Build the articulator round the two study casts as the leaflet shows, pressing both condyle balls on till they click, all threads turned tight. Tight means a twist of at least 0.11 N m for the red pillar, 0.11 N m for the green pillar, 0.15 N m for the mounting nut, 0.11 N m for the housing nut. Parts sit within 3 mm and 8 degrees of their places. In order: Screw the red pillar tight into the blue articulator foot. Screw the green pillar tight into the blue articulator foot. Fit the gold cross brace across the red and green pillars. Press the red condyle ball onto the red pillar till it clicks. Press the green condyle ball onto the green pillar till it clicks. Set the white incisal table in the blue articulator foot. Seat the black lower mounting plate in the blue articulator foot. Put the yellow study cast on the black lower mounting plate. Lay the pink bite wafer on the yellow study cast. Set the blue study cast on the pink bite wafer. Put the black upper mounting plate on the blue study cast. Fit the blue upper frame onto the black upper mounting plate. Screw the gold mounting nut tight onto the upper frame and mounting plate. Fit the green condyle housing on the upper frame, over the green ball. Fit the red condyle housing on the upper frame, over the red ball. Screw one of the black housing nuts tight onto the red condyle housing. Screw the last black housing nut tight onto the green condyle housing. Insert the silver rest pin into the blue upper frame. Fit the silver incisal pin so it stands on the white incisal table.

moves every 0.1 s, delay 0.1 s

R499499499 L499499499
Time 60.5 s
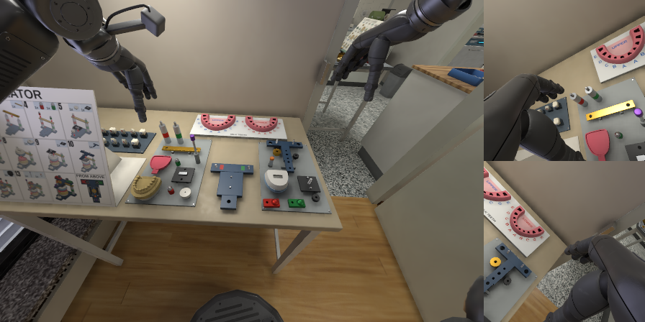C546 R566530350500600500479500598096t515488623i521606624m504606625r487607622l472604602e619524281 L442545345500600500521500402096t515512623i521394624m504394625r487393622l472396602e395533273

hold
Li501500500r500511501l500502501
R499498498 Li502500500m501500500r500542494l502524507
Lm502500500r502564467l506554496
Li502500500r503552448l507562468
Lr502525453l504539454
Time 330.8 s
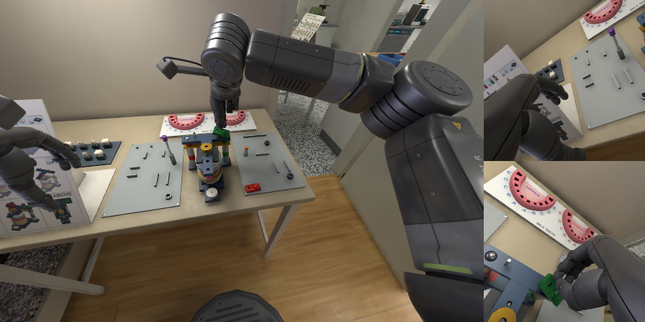C546 R487561349502600495483505598000t516545621i523554625m505551623r490543556l478542551e568523312 L424554291500600501537501407074t515498624i524409626m507408625r490460566l479461559e370521221

R502501499r500499502l501499502
hold
R501500499t500501500r500500502
Rl500500501
R500499497
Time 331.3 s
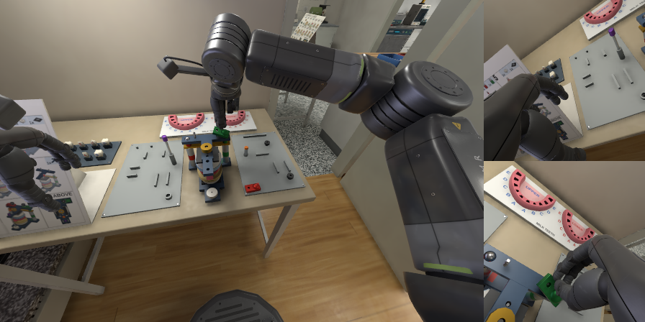C546 R487561349502600495483505598000t516543622i524554625m506552624r490542558l479541553e568523312 L424554291500600501537501407074t515498624i524409626m507408625r490460566l479461559e370521221

R501498497m500499500
R501499499i499495499
Rt500502499m500498499
R501501499i499494498
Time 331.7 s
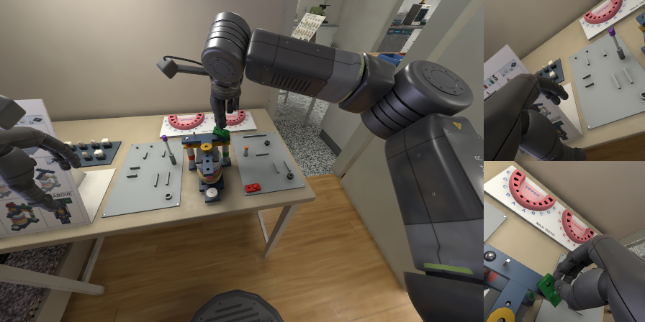C546 R487561349502600495483505598000t516543622i524554625m506551624r490542559l478541553e568523312 L424554291500600500537500407074t515498624i524409626m507408625r490460566l479461559e370521221

R501499499t500504499i499494498m499498499
Rt500505499m499497499
Ri498494498
Rt499502499i499495498m500499499
Rt499500500i499495499m500499500
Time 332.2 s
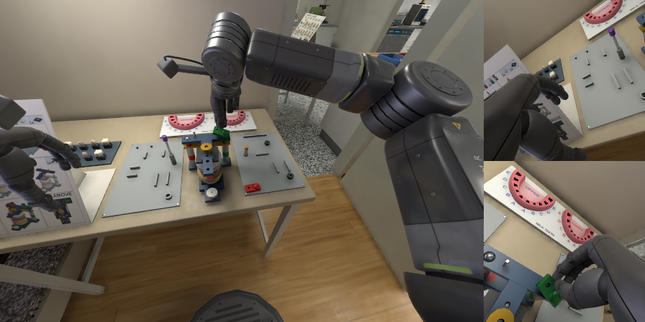C546 R487561349502600495483505598000t516544622i524553625m506550624r490542559l478541553e568523312 L424554291500600501537501407074t515498624i524409626m507408625r490460566l479461559e370521221

Rr500499501l500499501
Rt500501500r500499502
Rt500503499m500498499
Rt500505499i498494498r499500500
Rm500498499r500500499
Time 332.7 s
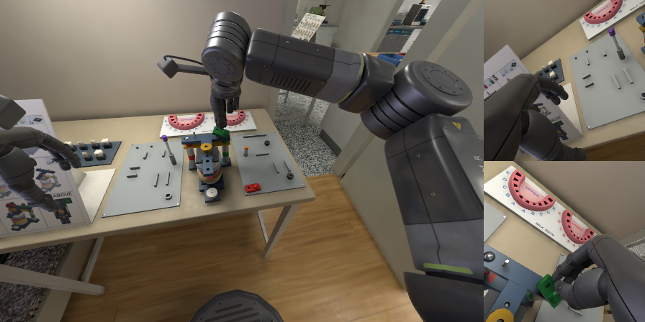C546 R487561349502600495483505598000t516542623i524552626m506550624r490541560l478540554e568523312 L424554291500600501537501407074t515498624i524409626m507408625r490460566l479461559e370521221

R501499498t500504499
R501498498m500497499
Rt500504498
R501497499t500502499i499494498m500498499
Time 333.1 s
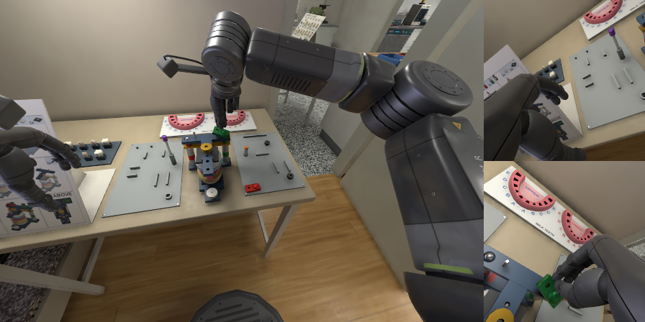C546 R487560349502600495483505598000t516543623i524552626m506550624r490541560l478540554e568523312 L424554291500600501537501407074t515498624i524409626m507408625r490460566l479461559e370521221

R501497499r500500501l501500500
R501497499
R501497499t500504499l501500501
Rt500505498m500498499
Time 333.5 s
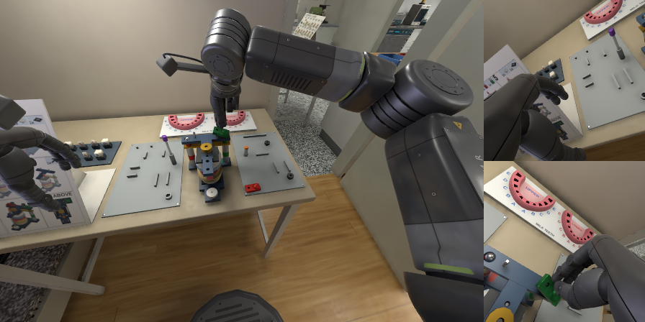C546 R487560349502600495483505598000t516542623i524550626m506549624r490541560l479540554e568523312 L424554291500600501537501407074t515498624i524409626m507408625r490460566l479461559e370521221

R501497499t500504499m500499500r500501498l500501499
R502497499t500501500i499498499m500500501
Rr500500499l500500499
hold
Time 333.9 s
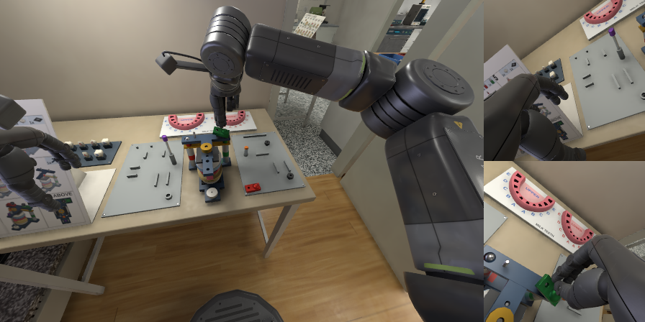C546 R487559349502600495483505598000t516542623i524550626m506550625r490542559l479541554e568522312 L424554291500600501537501407074t515498624i524409626m507408625r490460566l479461559e370521221

Rm500499499r500499501l500500501
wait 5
R502499499
hold
hold
hold
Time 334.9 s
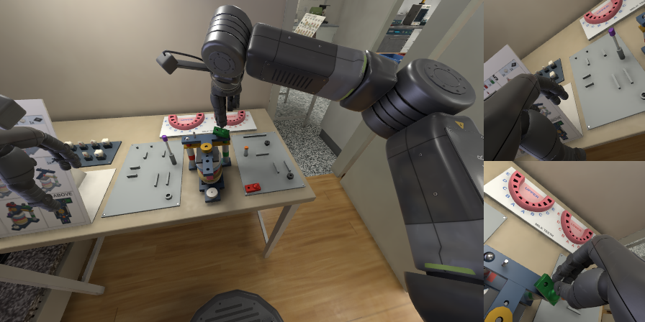C546 R487559349502600495483505598000t516542623i523551626m506550624r490541560l478541555e568522312 L424554291500600501537501407074t515498624i524409626m507408625r490460566l479461559e370521221

R501499498500500499500
R499500496501501497500
R498500494502501495500
R498500493502500494500
R498500493502500493500
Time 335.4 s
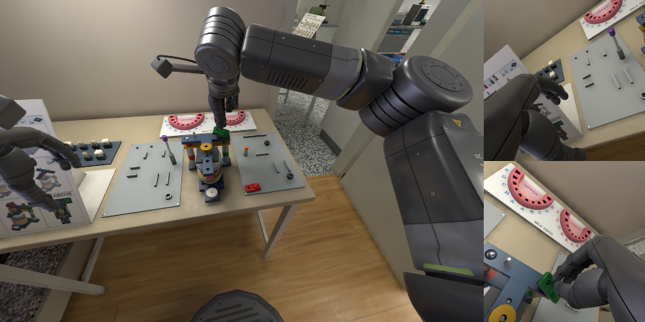C546 R487559348507600496484505599000t516542623i523551626m506550624r490541560l478541555e566522311 L424554291500600501537501407074t515498624i524409626m507408625r490460566l479461559e370521221

R499501495501500494500
R500503497
R501505498
R501506499
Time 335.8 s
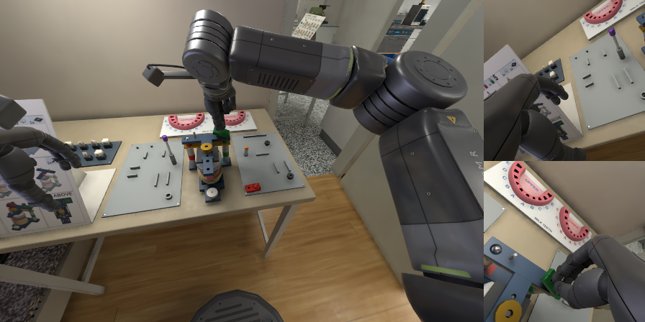C546 R486560346513599498484504599000t516542623i523551626m506550624r490541560l478541555e563520311 L424554291500600501537501407074t515498624i524409626m507408625r490460566l479461559e371521222

R501506499
R501499499
hold
hold
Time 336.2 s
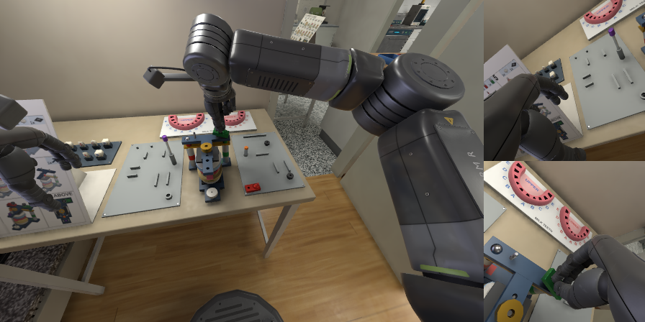C546 R486561346513599498484504599000t516541624i523551625m506550624r490541560l478541555e563521312 L424554291500600501537501407074t515498624i524409626m507408625r490460566l479461559e370521222

hold
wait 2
R502496499
R501493499i500498499
R501491499t500496500i501503500m500505500r500500502l501499501
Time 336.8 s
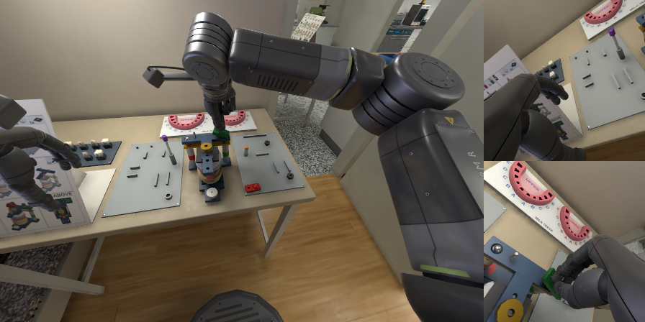C546 R486561346513599498484504599000t516541624i523551625m506550624r490541560l478541555e563521312 L424554291500600501537501407074t515498624i524409626m507408625r490460566l479461559e371521222

R501491499t499487501i502513501m501515501l501498503
Rt499481501i501518501m500516501l500499504
Rt500484501i500517500m500518501r500500502l500499504
Rt500490500i499511499l500500502
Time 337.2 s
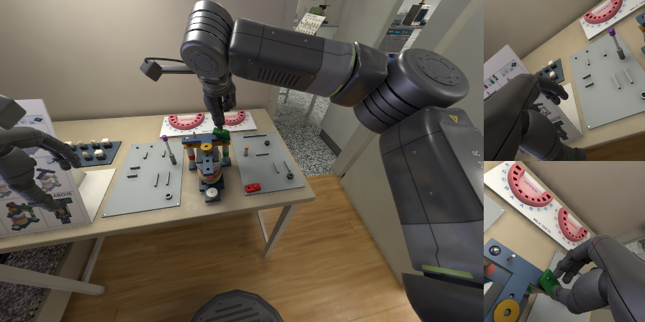C546 R486558346513599498484504599008t515534624i525557626m506558625r490541562l479539556e563519311 L424554291500600501537501407074t515498624i524409626m507408625r490460566l479461559e371521222

Rr500500502
Rr500500502
hold
Rr500500502
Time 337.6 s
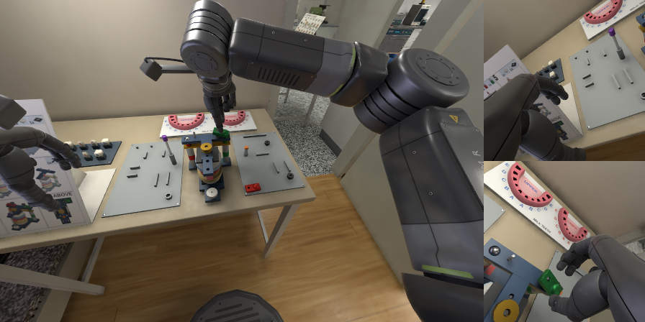C546 R486558346513599498484504599036t515521624i524572625m506572626r490541565l479539559e563519311 L424554291500600501537501407074t515498624i524409626m507408625r490460566l479461559e371521221

R503500499501503504500t500499500i500502500m500501500r500499501
R505502499502507510500
R507505499503509515500t500499500m500501500
R507506498504510517500
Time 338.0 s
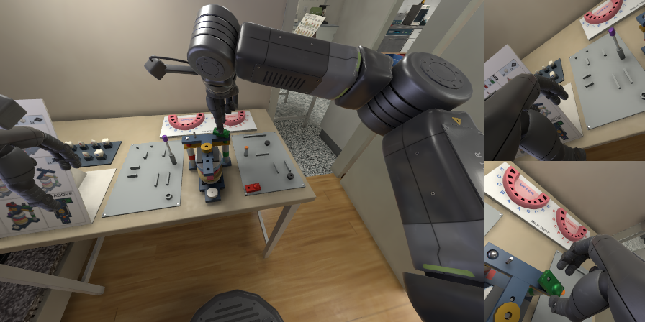C546 R487559346505600499489502599038t515521624i524574625m506573626r490540566l479539559e565520311 L424554291500600501537501407074t515498624i524409626m507408625r490460566l479461559e371521222

R506506498504511517500
R504507498504511516500
R502507499504508512500
R501509500
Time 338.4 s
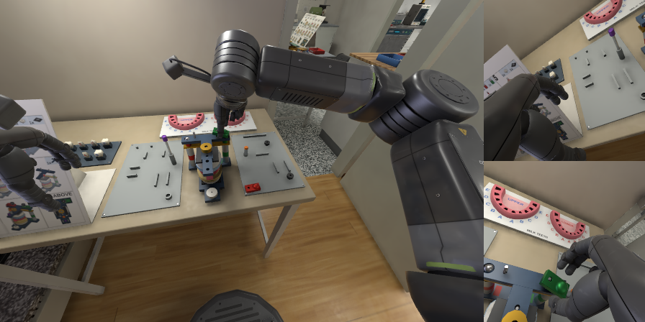C546 R488562346483598505504496600038t515520624i524574625m506574626r490540566l479539559e573526312 L424554291500600501537501407074t515498624i524409626m507408625r490460566l479461559e370521221

R500507500501501502500e502502500
hold
hold
hold
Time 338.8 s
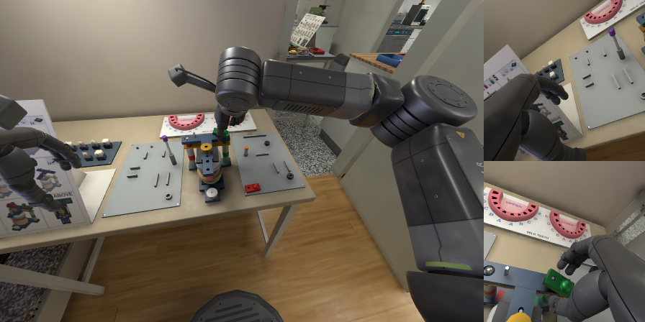C546 R487564346479598507506494600038t515520624i524574625m506574626r490540566l479539559e575528312 L424554291500600501537501407074t515498624i524409626m507408625r490460566l479461559e370521222

Rt500505500i500495500m500494500
hold
Rt500505500m500494500
Rt500504500i500495500m500494500
Rt500504500m500494500
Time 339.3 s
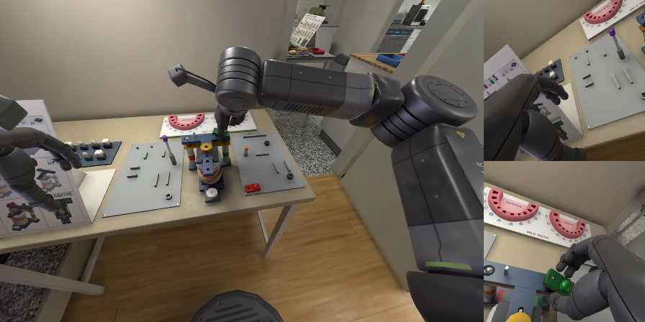C546 R487564346480598507506494600030t515524624i524570625m506568626r490540566l479539559e575528312 L424554291500600501537501407074t515498624i524409626m507408625r490460566l479461559e370521222

Rt500504500i500496500m500494500
Rt500504500i500495500m500494499
Rt500499500m500500499
Rt500502499i499500500m500498499
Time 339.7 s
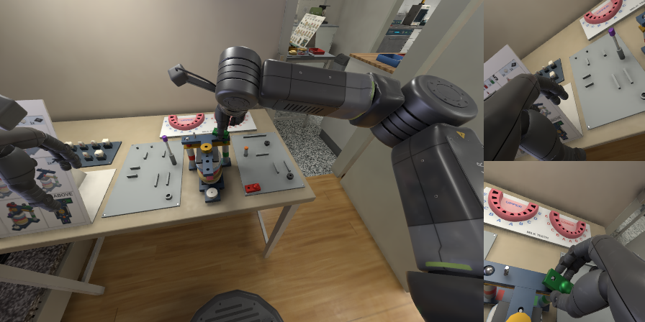C546 R487564346480598507506494600022t515527625i524565625m506563626r490540566l479539559e575528312 L424554291500600501537501407074t515498624i524409626m507408625r490460566l479461559e370521222

Rt500509498i499498499m500495498r500500499
Rt501516496i499495498m500492497r500500497l501500498
Rt501519495i499492498m499490497
Rr500500497l501501497
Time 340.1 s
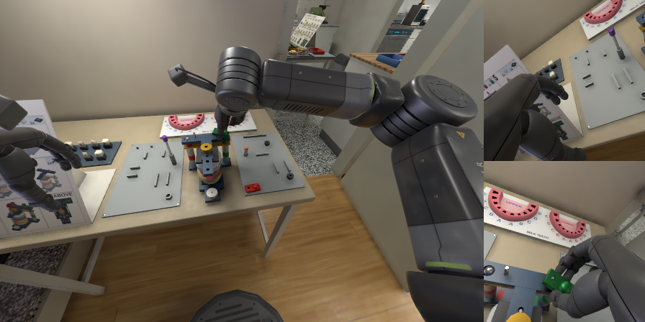C546 R487564346480598507506494600021t515528624i524564625m506562626r490540565l479539559e575528312 L424554291500600501537501407074t515498624i524409626m507408625r490460566l479461559e370521221

Ri499492498m499490496r500500497
Rl500500498
Rr500500497l500500498
hold
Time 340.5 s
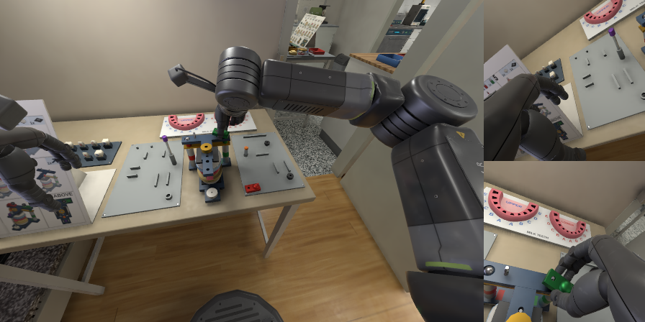C546 R487564346480598507506494600019t515529624i524564625m506562626r491540561l479540556e575528312 L424554291500600501537501407074t515498624i524409626m507408625r490460566l479461559e370521222

R501499499500499500500r500500497l500501498
R501498500500495497500
R500498501500490493500r499501498l500501498
R499498502500486490500
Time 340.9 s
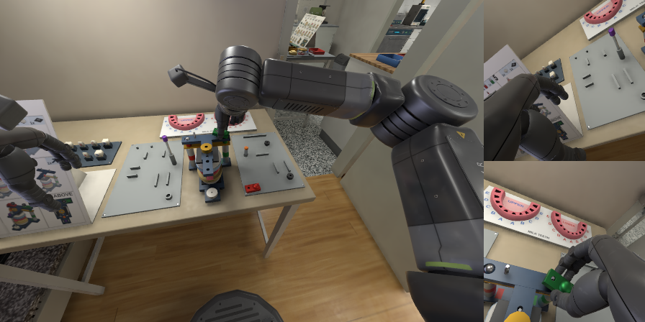C546 R487564347482598506502494600019t515528624i524563625m506562626r491540558l479540553e575528312 L424554291500600501537501407074t515498624i524409626m507408625r490460566l479461559e370521222

R499498502499484489500
R499498502499483489500m500491496r500501499l500501499
R499498501499484490500
R499498500500490494500
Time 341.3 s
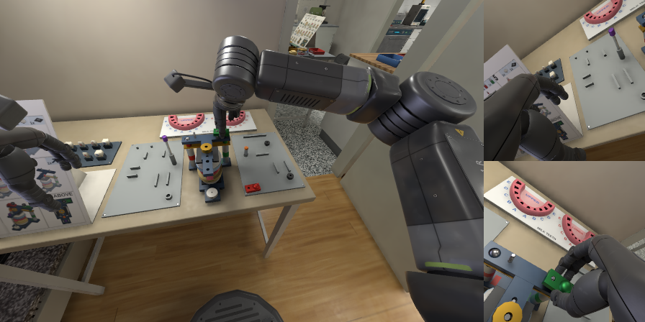C546 R487564347496600503480497598019t515528624i524563625m506562626r490541557l478541552e573526312 L424554291500600501537501407074t515498624i524409626m507408625r490460566l479461559e370521221

Rr500502499
hold
hold
R502499499501500500500
R501500499502499499500
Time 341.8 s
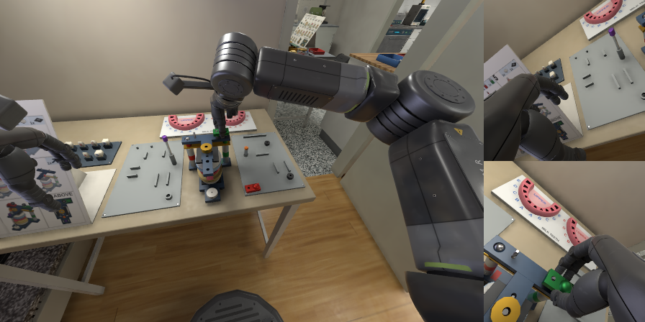C546 R487564348499600502474498596019t515528624i524563625m506562626r490543556l478542551e572526312 L424554291500600501537501407074t515498624i524409626m507408625r490460566l479461559e370521222

R501501499
R501503499501499499500
R501505499
R502505499
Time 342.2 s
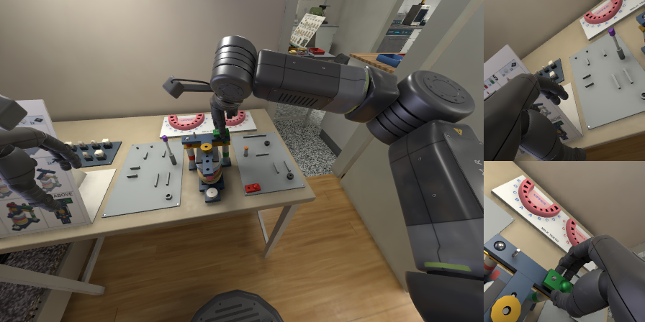C546 R487565348501600504473496596019t515528624i524563625m506562626r490543556l478542551e572526312 L424554291500600501537501407074t515498624i524409626m507408625r490460566l479461559e370521222

hold
hold
R501499499
hold
Rt500516495i499493498m500492497
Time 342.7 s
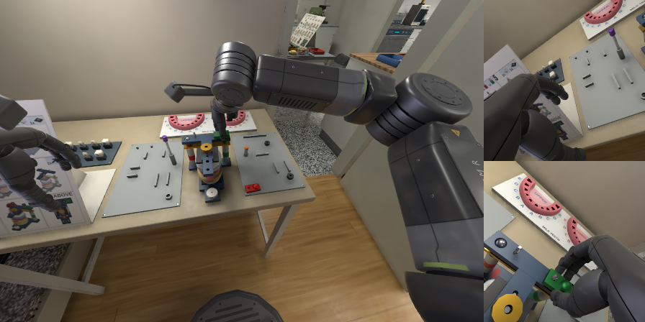C546 R487566348501600504472496596019t515529624i524563625m506562626r490543556l478542551e573527312 L424554291500600501537501407074t515498624i524409626m507408625r490460566l479461559e370521221

Rt500507498i500497499m500496499
Rt500499500i500501500m499500500
Rm500501500
Rt500498500i500502500m500502499
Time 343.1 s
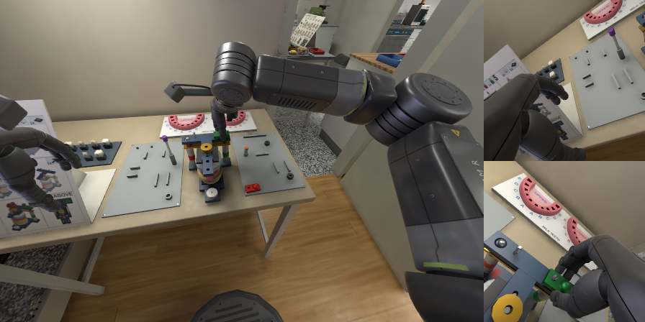C546 R487566348501600504472496596021t515527625i524565625m506563626r490543556l478542551e572527312 L424554291500600501537501407074t515498624i524409626m507408625r490460566l479461559e370521221

Rt500498500i500502500m500502499
Rt500496500i500504500m500504500
Rt500496500i500505500m500507500r500498504l501498502
Rr500499504l500499503
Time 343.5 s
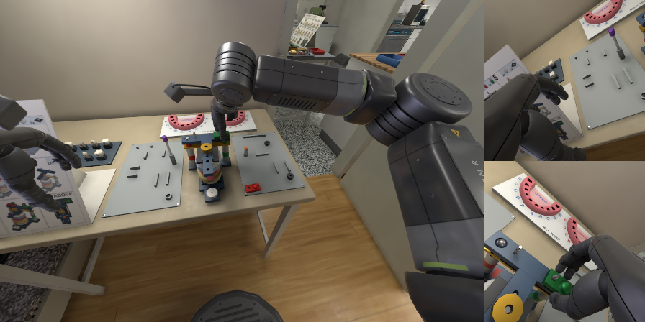C546 R487566348501600504472496596028t515524625i524568625m506566626r490543556l478542551e572527312 L424554291500600501537501407074t515498624i524409626m507408625r490460566l479461559e370521222

Rt500499500r500498507l501498506
hold
Rr500500504l500500503
Rr500500502l500500502
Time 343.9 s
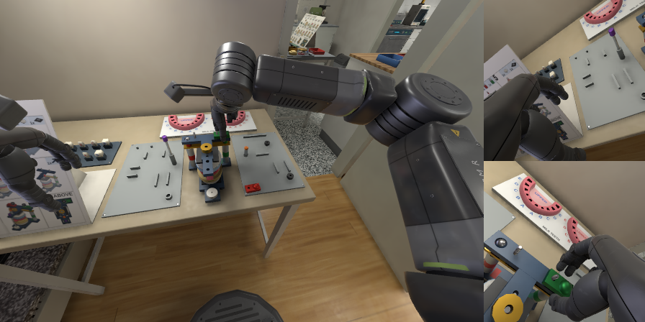C546 R487566348501600504472496596034t515522625i524571625m506571626r490541563l479539557e572527312 L424554291500600501537501407074t515498624i524409626m507408625r490460566l479461559e370521222

Rr500500502l500500502
hold
Rr500500502
R501496499
R501488499
R502479498500501500500t500497500i500504500m500503500e498488497
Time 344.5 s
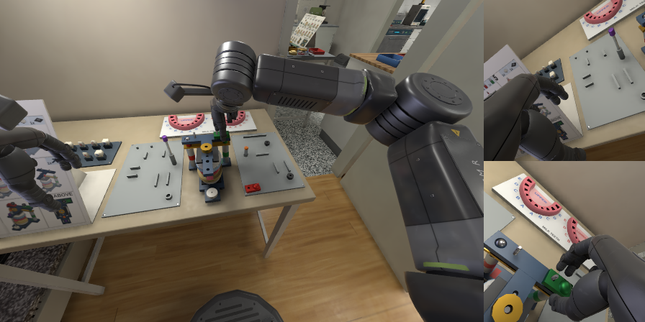C546 R487565347501600504472496596033t515522625i524571625m506571626r490541566l479539559e572527312 L424554291500600501537501407074t515498624i524409626m507408625r490460566l479461559e370521221

R505474495500505500500t500491500i500509500m500509500e500483495
R509477491500510500500t500488500i500512500m500512500
R512488487500515500500t500490500
R514498485500518500500
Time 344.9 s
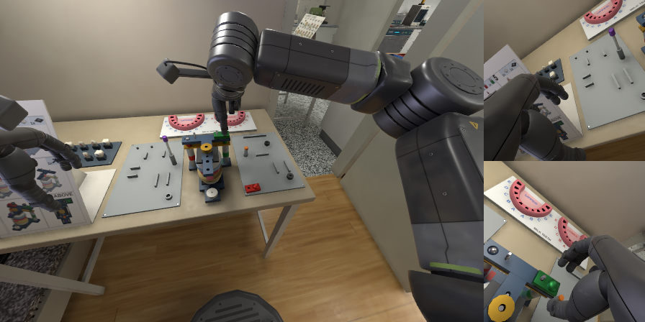C546 R489557346501600504481496598052t515513625i524581626m506581626r490541566l479539559e572522311 L424554291500600501537501407074t515498624i524409626m507408625r490460566l479461559e370521222

R515506485499520500500
R515508485499520501500
R514509485499520500500e497496499
R514510485500520500500e495490497
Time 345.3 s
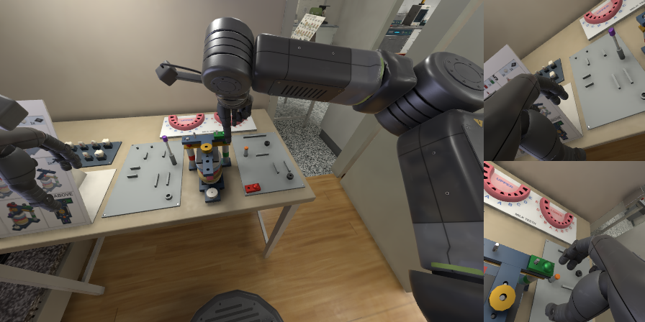C546 R494559340501600503508497600058t515510625i524583625m506584626r490541566l479539559e571520310 L424554291500600500537500407074t515498624i524409626m507408625r490460566l479461559e370521222

R514510486500520500500e494485495
R515510486499520500500e496484494
R515510486499520500500e494484494
R514510486499520500500e492484494
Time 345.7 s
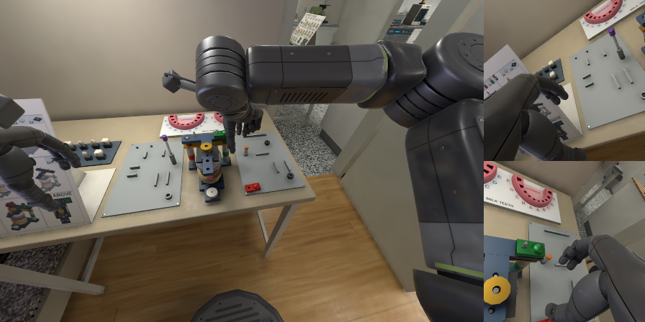C546 R500563334502600502535497594058t515510625i524583625m506584626r490541566l479539559e570514308 L424554290500600501537501407074t515498624i524409626m507408625r490460566l479461559e371521221

R514509485500520500500e492483493
R514510485500520500500e492484493
R514510486499520501500e493486493
R513511487499520501500e492486493
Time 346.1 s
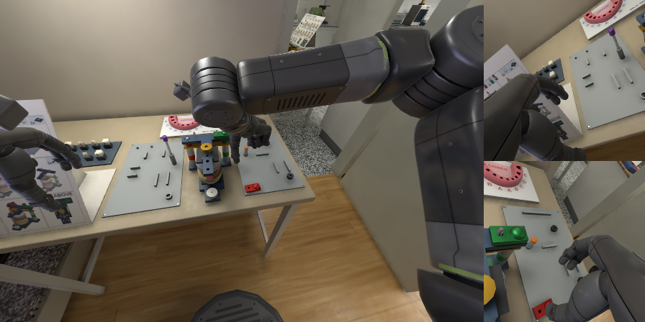C546 R505568329502600502559498581058t515510625i524583625m506584626r490541566l479539559e567509306 L424554291500600500537500407074t515498624i524409626m507408625r490460566l479461559e370521222

R513513487499521501500e491488494
R512513488500520500500e489488494
R511515489500520500500e488490495
R509517491500520500500e486492496
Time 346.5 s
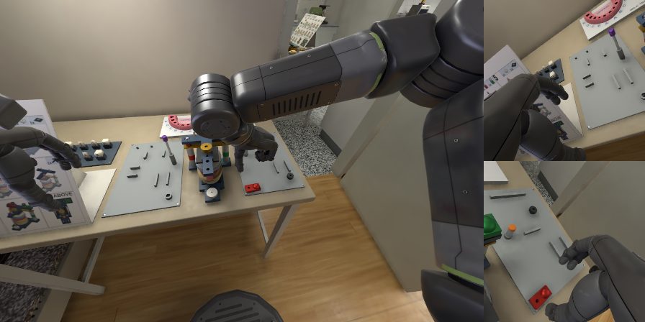C546 R510574324501600501579499561058t515510625i524583625m506584626r490541566l479539559e564503303 L424554291500600501537501407074t515498624i524409626m507408625r490460566l479461559e370521222

R508519493500520501500e485494497
R506520495500520501500e486501501
R504520497500519501500
R502522498499517500500
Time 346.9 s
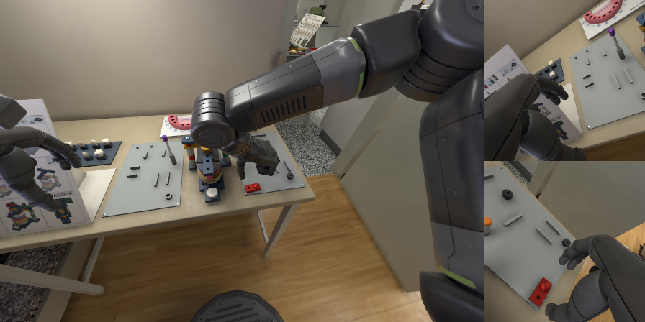C546 R512581322500600501593499538058t515510625i524583625m506584626r490541566l479539559e559501302 L424554291500600501537501407074t515498624i524409626m507408625r490460566l479461559e371521222

R501521499
R501519499500504500500
R501510499
hold
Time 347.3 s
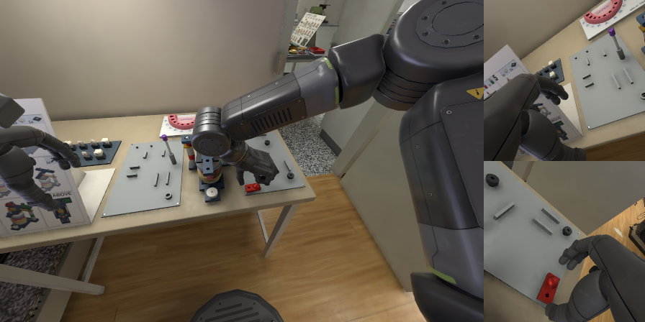C546 R512589322501600500597499526058t515510625i524583625m506584626r490541566l479539559e556506305 L424554291500600501537501407074t515498624i524409626m507408625r490460566l479461559e371521221

hold
R501505499
R501510499
R501513499
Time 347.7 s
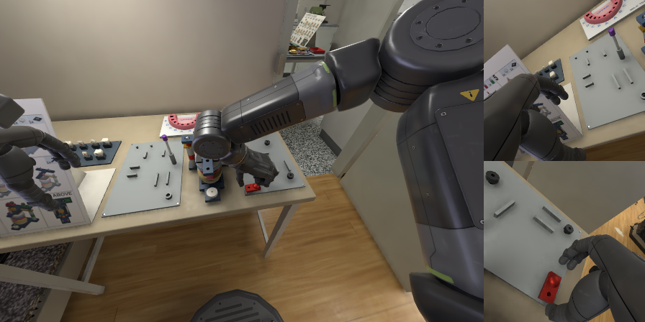C546 R512591321500600500597500526058t515510625i524583625m506584626r490541566l479539559e555507306 L424554291500600501537501407074t515498624i524409626m507408625r490460566l479461559e371521222

R501512499
R501510499
R501508499
hold
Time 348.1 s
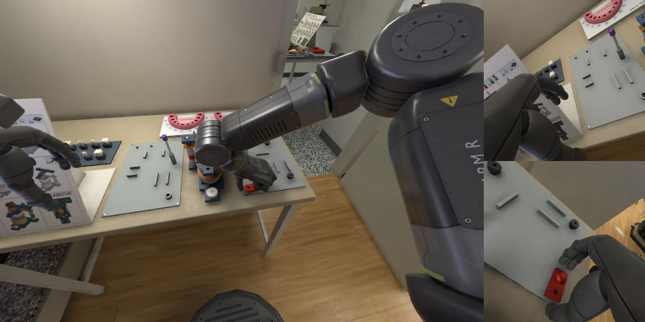C546 R512596321500600500597499526058t515510625i524583625m506584626r490541566l479539559e554509307 L424554291500600501537500407074t515498624i524409626m507408625r490460566l479461559e371521221

hold
hold
Rt500506500i500495500m500495500
hold
Rt500506500i500495500m500495500
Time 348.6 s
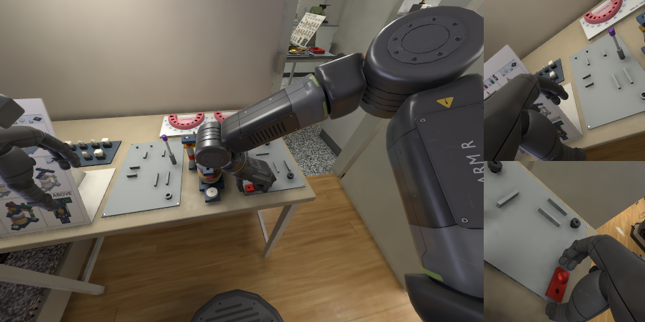C546 R512596321500600500597500526054t515512625i524581625m506581626r490541566l479539559e554510307 L424554291500600501537501407074t515498624i524409626m507408625r490460566l479461559e371521222

Rt500504500i500495500m500494500
Rt500504500i500495500m500494500
Rt500504500i500495500m500494500
Rt500499500i500498500m500499500
